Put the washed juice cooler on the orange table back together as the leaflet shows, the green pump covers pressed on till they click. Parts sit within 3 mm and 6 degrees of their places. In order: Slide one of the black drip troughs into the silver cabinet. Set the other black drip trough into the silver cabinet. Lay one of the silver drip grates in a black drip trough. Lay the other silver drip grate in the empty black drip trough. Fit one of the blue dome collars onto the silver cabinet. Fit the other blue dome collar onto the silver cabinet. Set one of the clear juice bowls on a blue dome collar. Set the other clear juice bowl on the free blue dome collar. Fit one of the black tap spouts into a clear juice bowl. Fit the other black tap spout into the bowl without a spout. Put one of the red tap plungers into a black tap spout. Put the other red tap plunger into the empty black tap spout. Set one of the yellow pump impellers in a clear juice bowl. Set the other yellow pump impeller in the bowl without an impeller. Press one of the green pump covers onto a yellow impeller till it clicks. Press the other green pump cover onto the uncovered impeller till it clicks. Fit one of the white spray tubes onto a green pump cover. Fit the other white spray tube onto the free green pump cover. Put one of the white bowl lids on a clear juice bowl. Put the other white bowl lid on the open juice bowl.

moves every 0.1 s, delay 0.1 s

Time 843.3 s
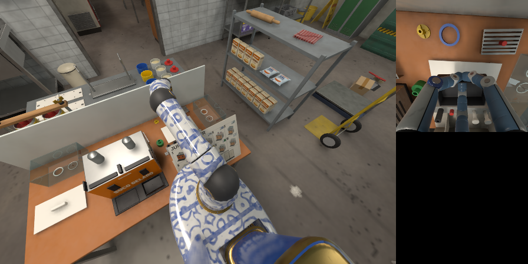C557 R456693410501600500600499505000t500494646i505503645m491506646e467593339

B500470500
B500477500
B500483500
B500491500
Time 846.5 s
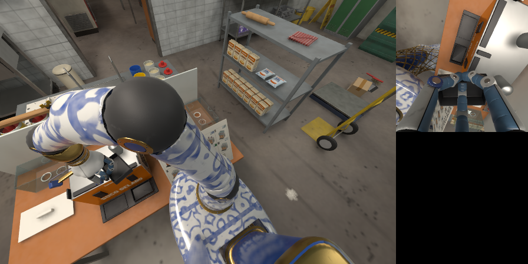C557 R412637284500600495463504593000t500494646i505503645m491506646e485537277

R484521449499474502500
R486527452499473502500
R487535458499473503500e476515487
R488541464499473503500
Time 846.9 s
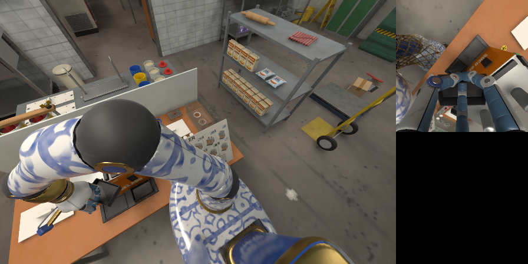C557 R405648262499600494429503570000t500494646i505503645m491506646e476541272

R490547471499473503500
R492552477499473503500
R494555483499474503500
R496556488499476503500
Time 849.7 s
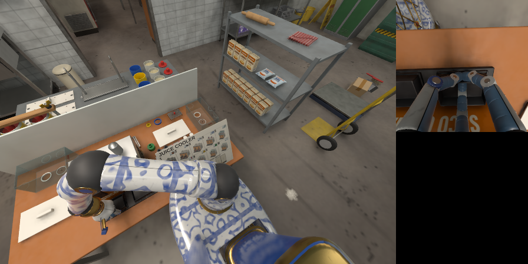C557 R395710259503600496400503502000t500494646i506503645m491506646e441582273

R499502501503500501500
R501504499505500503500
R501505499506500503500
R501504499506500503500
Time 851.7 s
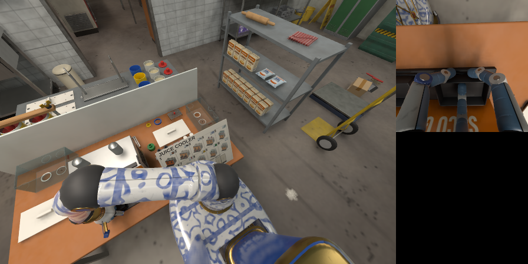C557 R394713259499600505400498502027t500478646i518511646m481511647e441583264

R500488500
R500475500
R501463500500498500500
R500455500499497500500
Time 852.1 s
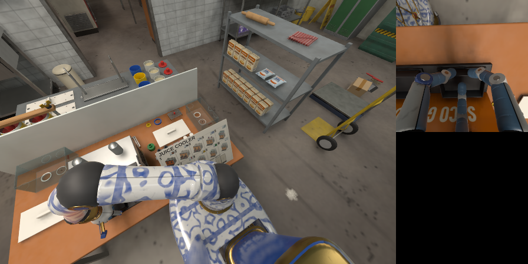C557 R394705259498600505400498501027t500478646i518511646m482511647e443579265

R500447502499496500500
R500443504499495500500
R500443507499495500500
R499443512499495500500
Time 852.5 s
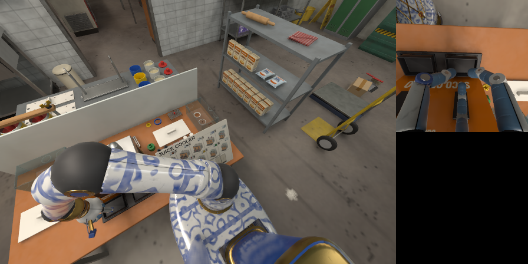C557 R394682260497600503400497495027t500478646i518511646m482511647e451564268

R499444517499495500500
R499446521499494500500
R498450528499494501500
R498454534499494501500
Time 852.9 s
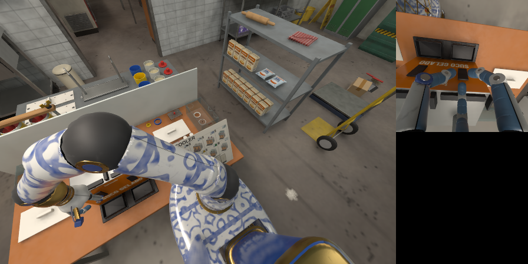C557 R393658268495600501401495486027t500478646i518511646m482511647e462551275

R498459541499493500500
R498465546499493500500
R498473551499494501500
R498481553499495501500
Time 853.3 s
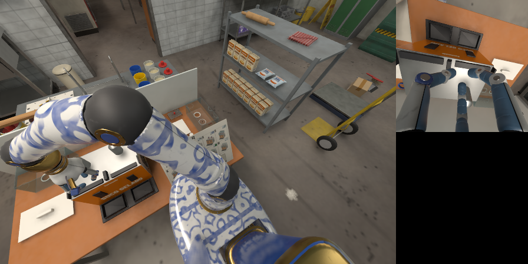C557 R393641287494600499403494476027t500478646i518511646m482511647e470545284

R497487556500495501500
R497493558500495501500
R498499558500495501500
R499503558500495501500
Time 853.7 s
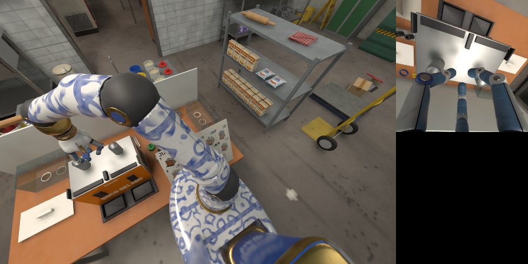C557 R391636311492600497405492469027t500478646i518511646m482511647e471547294

R499508557500495501500
R498513556500495501500
R498520553500495502500e490522526
R498527550500494502500
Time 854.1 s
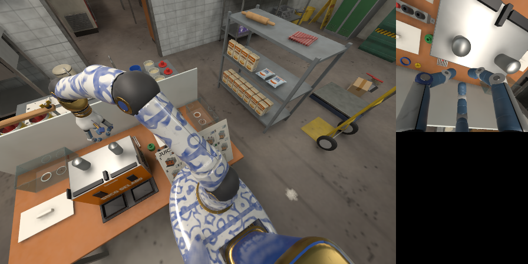C557 R391641336492600495408490461027t500478646i518511646m482511647e468554307

R499535545500494502500
R499542540499494502500
R499547533500494502500
R500550526500495502500
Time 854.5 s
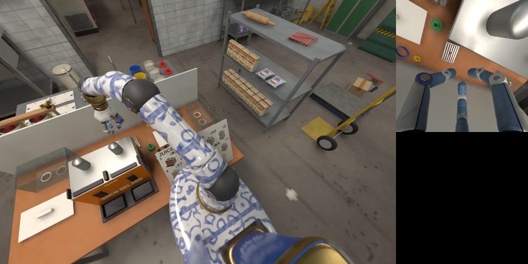C557 R390657355490599492413488453027t500478646i518511646m482511647e464568319

R500553519500495503500
R500556515500495503500
R500555509501495502500
R499551505501496502500
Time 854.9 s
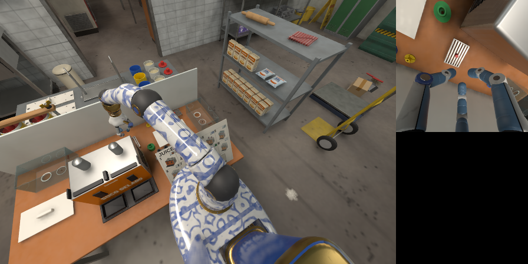C557 R391681364488599490417485446027t500478646i518511646m482511647e461584328

R499540501500497502500
R500527499500498501500
R500513499
R500504499
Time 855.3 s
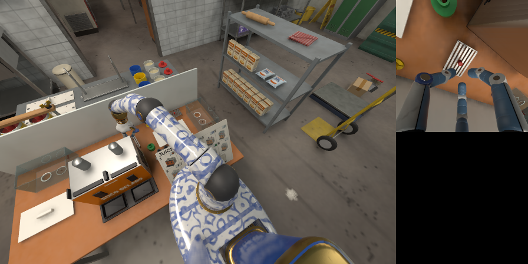C557 R391696364487599489420483442027t500478646i518511646m482511647e459596331

hold
hold
R498511499
R497522498
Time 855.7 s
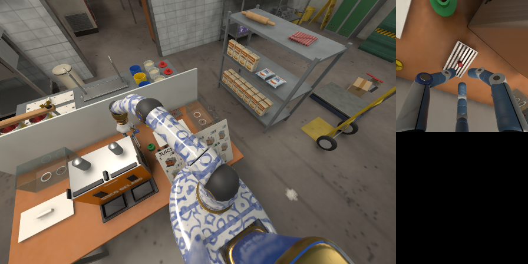C557 R390697364487599490420483442027t500478646i518511646m482511647e459596331

R498527498
R499526499
R500521500
R501515500
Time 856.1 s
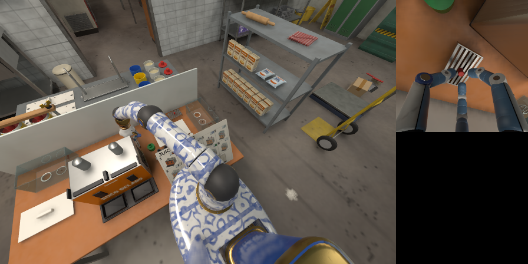C557 R390709363487599489420484442027t500478646i518511646m482511647e457605331

R500508500
hold
Rt500500501
hold
Rt500501501i498499500m503498500
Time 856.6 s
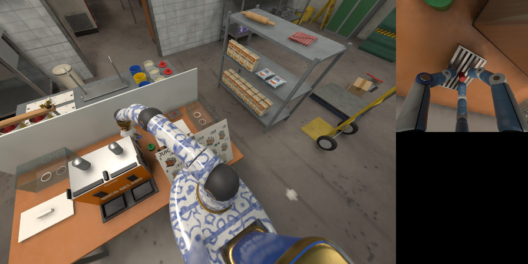C557 R390712364487599490420484442026t500479646i518511646m482511647e456609331

Rt500504500i496497500m505497500
Rt500505500
Rt500505500i496497500m505497500
Rt500504500i496498500m505497500
Rt500505500i496498500m505497500
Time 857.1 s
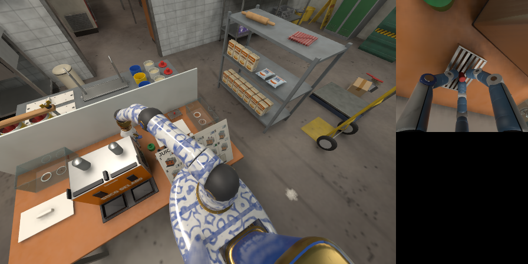C557 R390712363487599490420484442016t500484647i514508647m487508647e456609331

Rt500505500i496498500m505497500
Rt500499500i495497500m501499499
Rt500503498i496497498m505496497
Rt500507496i492495495m510494494
R501498500i493496495
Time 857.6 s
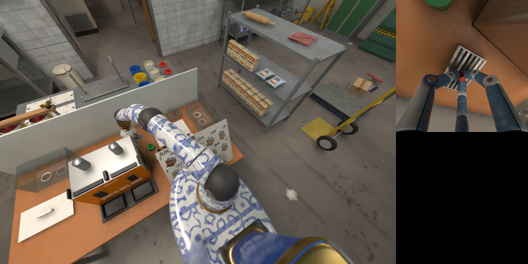C557 R390712363487599490420484442010t500486647i511506648m489506648e456609331

R501489500m509495495
R500477501
R499467501
R500460500i492496496m509495495
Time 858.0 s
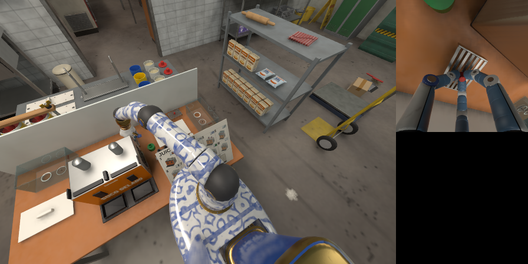C557 R390707364487599490420484442008t500487646i511506646m490506647e457604331

R500451499t500508496i491495495m510494494
R500444499i490495494m511493493
R500442499t500509496
R499441498500501499500
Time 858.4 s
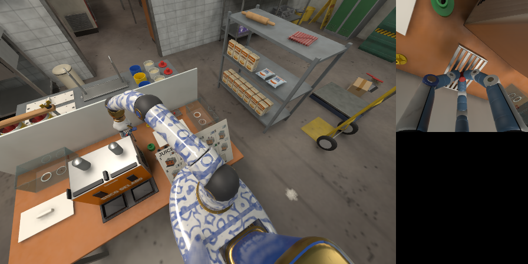C557 R390686364487599490420483442008t500487646i511506646m490506647e460590330

R500441494500503499500
R500441490500504499500
R500442486500505499500
R499444482500507498500
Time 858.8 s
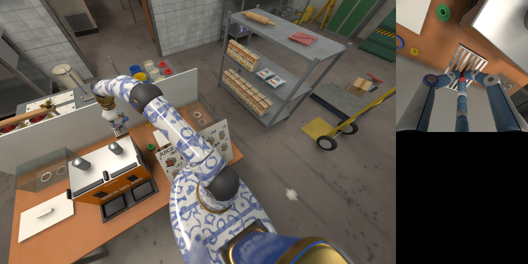C557 R389661362487599492417484446008t500487646i511506646m490505647e464575325

R500446476500511498500
R500449471500514498500
R501454464501517498500
R500460457501519498500
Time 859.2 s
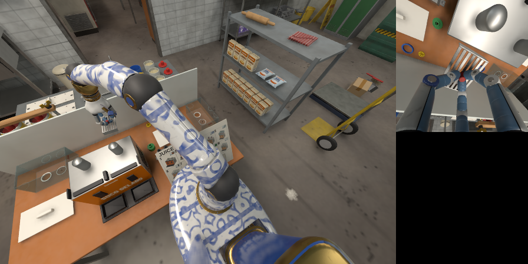C557 R389637352488599495410487459008t500487646i511506646m490505647e467562316

R501467451501522498500
R501474448501524498500
R501482446502525498500
R501489445502525498500
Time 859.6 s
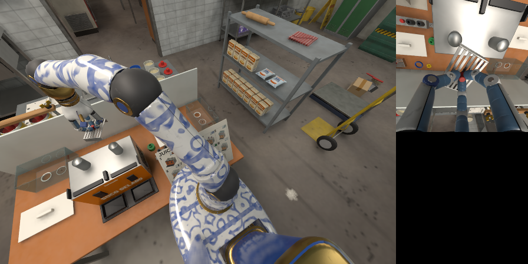C557 R390623332489599501401489491008t500487646i511506646m490505647e471549301

R501495445502525499500
R501500446503526500500
R501505446503526501500
R501511446502525501500
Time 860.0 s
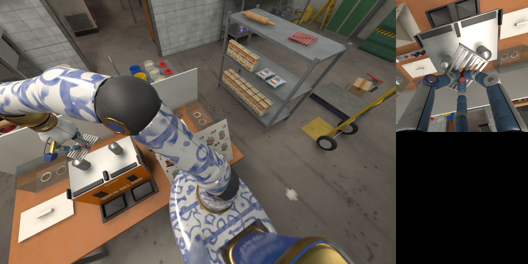C557 R390620308492599510405490529008t500487646i511506646m490505647e474543286

R501519447502525502500e495501470
R501526449503524502500e492504470
R501533453503522502500
R501540460503519502500
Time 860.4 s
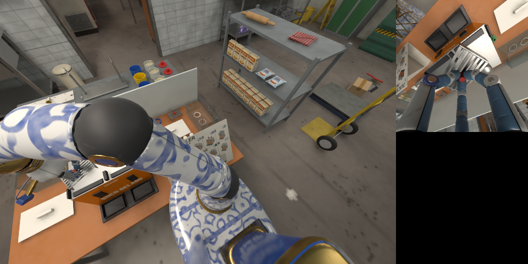C557 R390628285495598517422485561008t500487646i511506646m490505647e472544273

R501546467502516502500
R501550472501513502500
R501553479501510502500
R501555484501507502500
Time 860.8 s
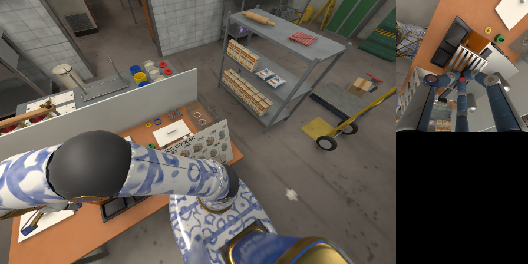C557 R391648270497597523441480578008t500487646i511506646m490505647e465550264

R500556489501505502500
R500555493500504501500
R501550497500502501500
R501542499
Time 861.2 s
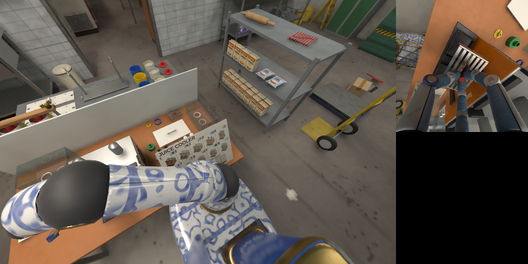C557 R391673264498597525449478583008t500487646i511506646m490505647e455561257

R500532500499500501500
R500522501
R500510501
R500502500i491494495
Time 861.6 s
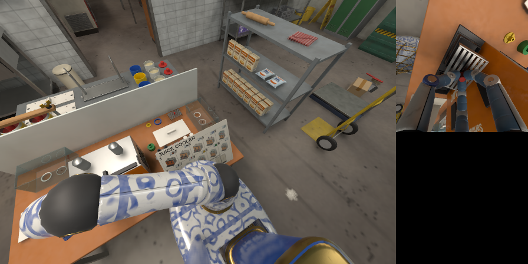C557 R391688264497597525449477583008t500487646i511506646m490505647e450569255

hold
hold
R498508504500500499500
R496517507500499498500
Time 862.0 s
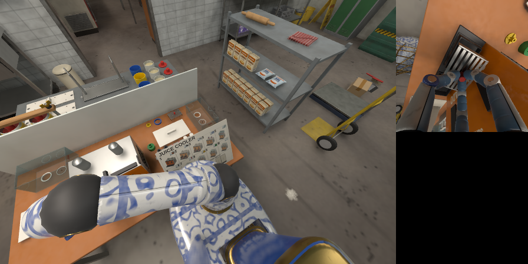C557 R391689264497597524449478583008t500487646i511506646m490505647e450570255

R495521508500499498500
R496520508
R498514505500499499500
R500508501
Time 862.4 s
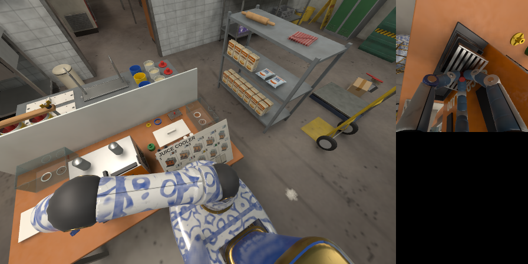C557 R389697267500597525448479583008t500487646i511506646m490505647e445577257

R501506500500500500500
R500505500
R498503499
R497501498500500501500
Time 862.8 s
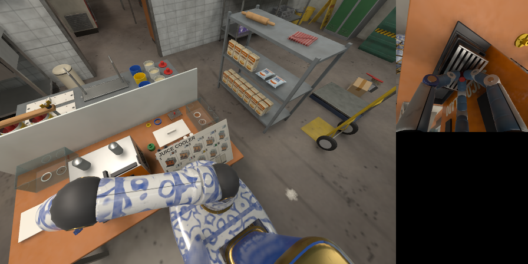C557 R389701268500597525447479582008t500487646i511506646m490505647e444580257

R500502499498500504500
R503503501496500507500
R505502500496500506500
R504500498
